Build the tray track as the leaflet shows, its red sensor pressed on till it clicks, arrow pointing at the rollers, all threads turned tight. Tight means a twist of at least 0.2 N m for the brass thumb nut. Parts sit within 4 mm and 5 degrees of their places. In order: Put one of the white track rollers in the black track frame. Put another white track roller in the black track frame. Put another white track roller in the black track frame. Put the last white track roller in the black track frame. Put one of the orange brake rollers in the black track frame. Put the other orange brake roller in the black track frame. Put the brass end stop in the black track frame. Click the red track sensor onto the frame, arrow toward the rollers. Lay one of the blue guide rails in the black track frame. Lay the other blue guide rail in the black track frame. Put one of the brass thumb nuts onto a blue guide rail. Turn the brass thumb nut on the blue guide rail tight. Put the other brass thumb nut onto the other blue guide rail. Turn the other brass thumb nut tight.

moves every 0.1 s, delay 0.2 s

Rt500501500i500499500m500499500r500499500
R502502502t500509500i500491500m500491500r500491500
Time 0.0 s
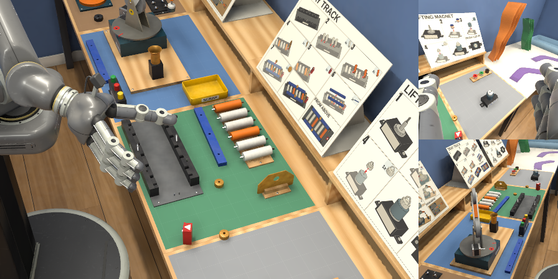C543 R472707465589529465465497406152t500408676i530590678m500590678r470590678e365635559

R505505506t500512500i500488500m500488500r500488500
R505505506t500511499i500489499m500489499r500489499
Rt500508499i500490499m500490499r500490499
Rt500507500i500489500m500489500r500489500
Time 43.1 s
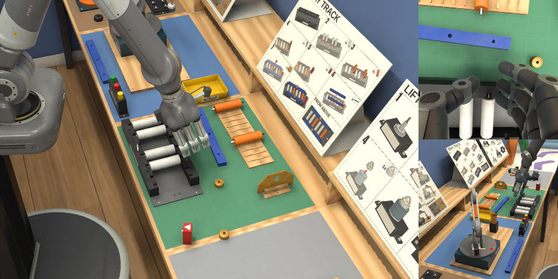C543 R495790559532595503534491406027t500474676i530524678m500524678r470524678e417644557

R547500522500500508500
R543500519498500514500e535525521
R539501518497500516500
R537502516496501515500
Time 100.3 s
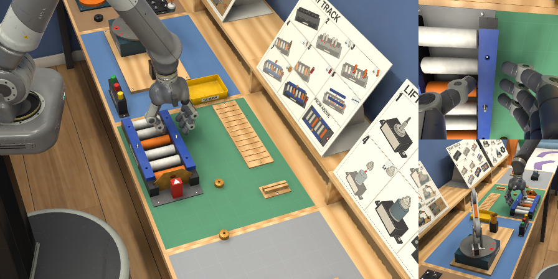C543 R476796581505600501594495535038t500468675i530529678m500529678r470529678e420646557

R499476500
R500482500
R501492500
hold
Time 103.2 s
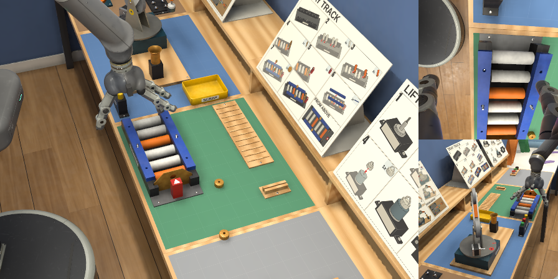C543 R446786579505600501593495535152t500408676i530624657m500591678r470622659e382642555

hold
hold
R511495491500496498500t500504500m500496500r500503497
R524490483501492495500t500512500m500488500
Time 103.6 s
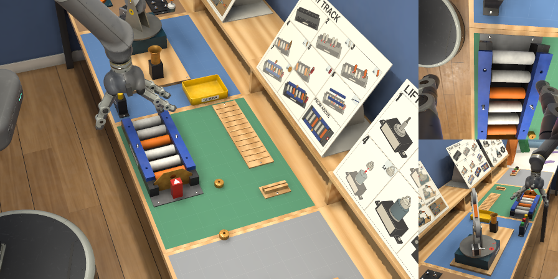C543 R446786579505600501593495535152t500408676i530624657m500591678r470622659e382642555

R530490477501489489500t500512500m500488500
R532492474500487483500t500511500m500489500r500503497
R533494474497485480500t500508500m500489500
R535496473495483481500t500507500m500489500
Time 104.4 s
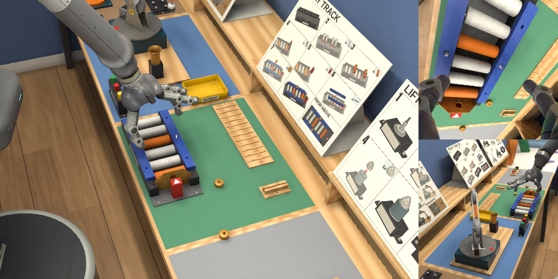C543 R473781559538592503565471571117t500426677i530624657m500566678r470621661e384643546

R542505470490480503500t500508499m500487500
R541507471492481507500t500509500m500488500
R537509475495483512500t500509500m500488500
R533510479498486516500t500509500m500488500
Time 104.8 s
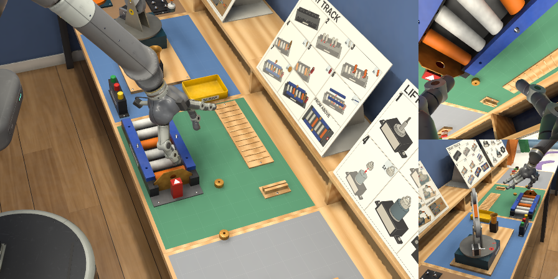C543 R489782548538593500541483590097t500434676i530624657m500554678r470621661e393649538

R529513481501488517500t500509500m500488500e540543480
R526518483503489516500t500510500m500488500e541546490
R522522487503490514500t500510500m500495500
R515526491501493509500t500512500m500495500
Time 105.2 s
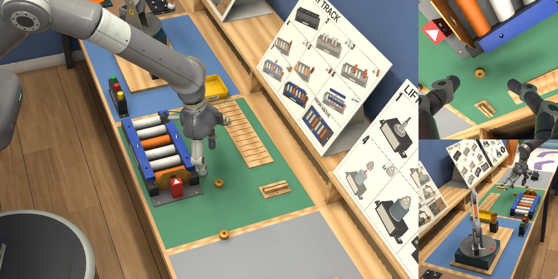C543 R505788537513599504520494598071t500444676i530624657m500538678r470621661e415671524

R508524495500496503500t500512500m500496500
R502513497500498500500t500512500
R500503499t500512500m500498500
Rt500503500m500494499
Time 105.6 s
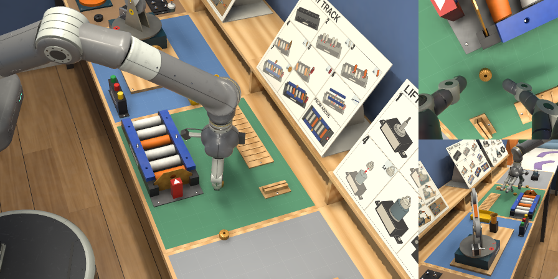C543 R511798533500600507511493599052t500456676i530624657m500532678r470621661e423683523

Rt500501500m500499500
R500502500t500502500m500498500
R500509500500501500500t500511498i500496504m500488497r500502499
R500516501t500505500i500501500m500502500r500504496
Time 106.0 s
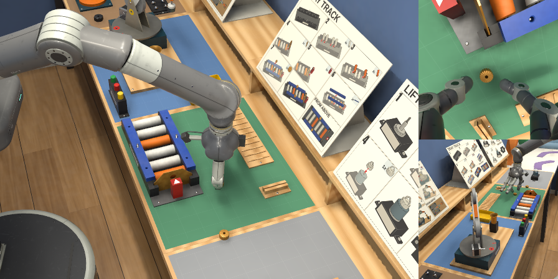C543 R511798533501600507511493599043t500462676i530624657m500528678r470621661e423683523

R500517501r500504496
R500512500
R500506500
hold
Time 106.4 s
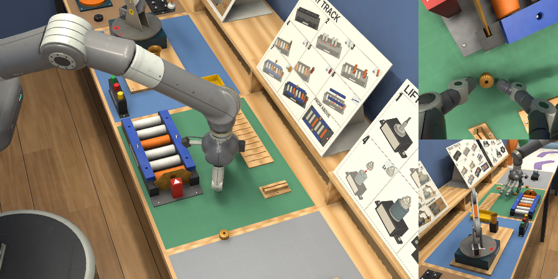C543 R511805533500600507512493599037t500468676i530624658m500528677r470624658e425686523

hold
Rt500504500m500496500
hold
hold
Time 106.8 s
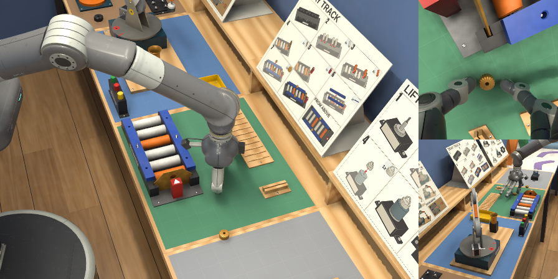C543 R511805533501600506512494599038t500469675i530624658m500530678r470625657e425686523

Rt500504500m500496500
Rm500496500
Rt500504500m500496500
Rt500504500m500496500
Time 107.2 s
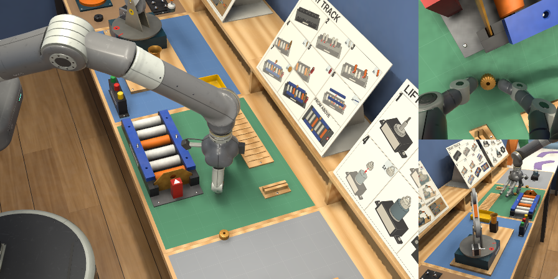C543 R511805533501600506512494599030t500472675i530624658m500525678r470625657e425686523

Rm500496500
Rt500504500m500496500
Rm500496500
Rt500499500m500499500
Rt500502499i500499500m500495498r500498502
Rt500506498i500496503m500490496r500494505
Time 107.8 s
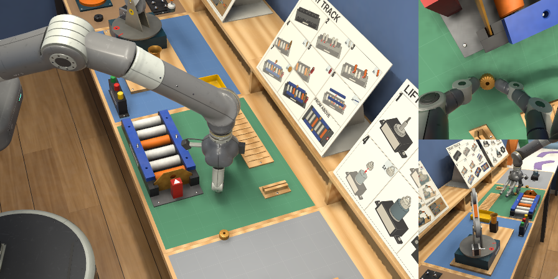C543 R511805533501600506512494599023t500474676i530624658m500521678r470625657e425686523

Rt500508497i500492506m500488495r500493506
R499502501i500492506m500489496r500492506
R499499502t500508498i500495504r500492506
R499493502501499499500i500498502r500492506
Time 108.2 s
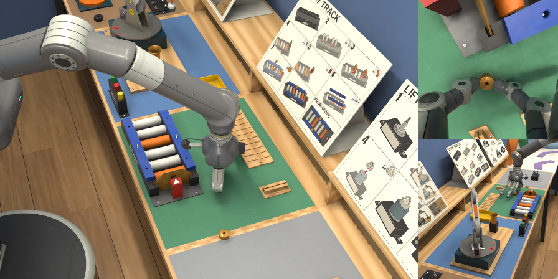C543 R511805533501600506512494599020t500475675i530612667m500518677r470618662e425686523

R498483501500497498500r500492505
R495474501498493496500i500499500r500492505
R490468504496488490500i500499501r500492505
R485466506494484485500i500497502r500492505
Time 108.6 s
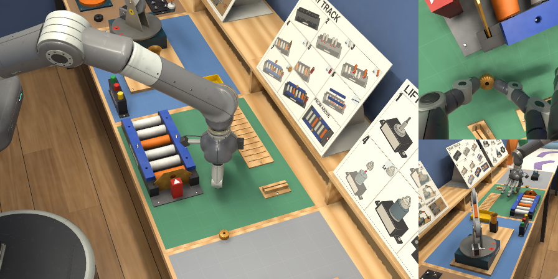C543 R510799534504600506506494600020t500475675i530609670m500519677r470608669e421680523

R480469508493482482500i500495503r500492505
R476475510492481482500i500497502r500492504
R473480512490480484500
R469482513489477487500i500499501r500496502
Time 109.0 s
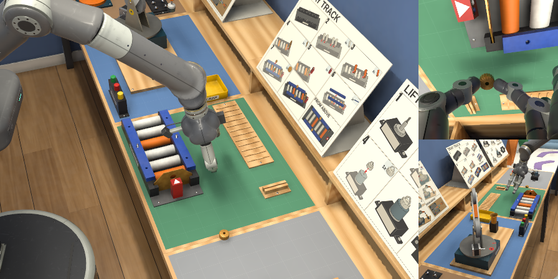C543 R502786537529596499479507598020t500475675i530605672m500519677r470600674e404660526

R462485517488472493500i500499500r500497501
R457488518487468499500i500501499
R456493519487467503500i500503498
R458498518489467507500
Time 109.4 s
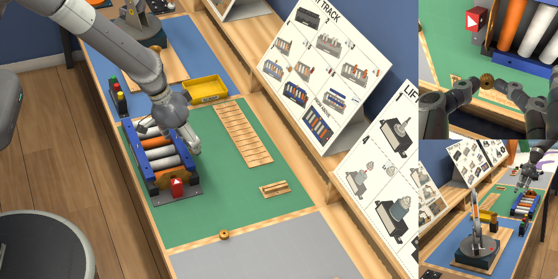C543 R486779544541591497444528578020t500475675i530602674m500519677r470595676e388647533

R463501516492471512500
R469503514494475517500
R474504514496479520500
R475505514498481521500
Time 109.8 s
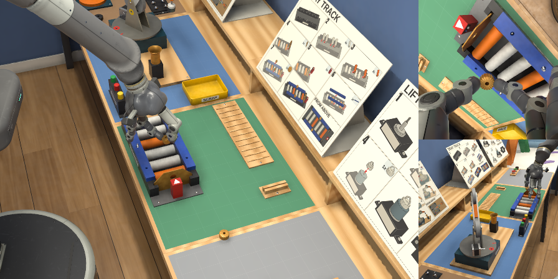C543 R470778550531595500415527545020t500475675i530606672m500519677r470594676e381644531

R473508514499481521500
R472511514500483518500
R477515512500488512500
R485516508500493507500
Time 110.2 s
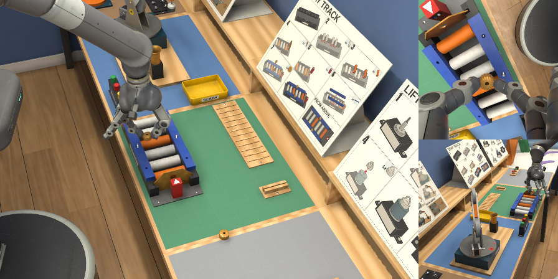C543 R456782557499600501401499513020t500475675i530606671m500519677r470594676e388650523

R493510504500497503500
hold
hold
hold
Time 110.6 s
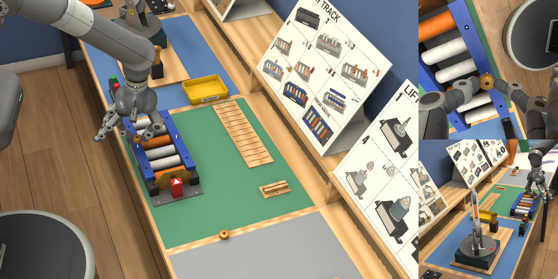C543 R452787559493600500400493506020t500475675i530606671m500519677r470594676e392652523

R499506500501499500500
R498512500
R499512500
R500509500
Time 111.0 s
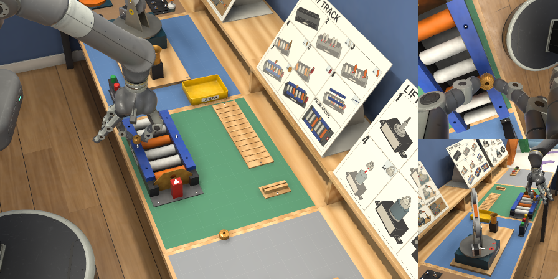C543 R452788559493600501400493505020t500475675i530606671m500519677r470594676e392653522

hold
R500504499
hold
hold
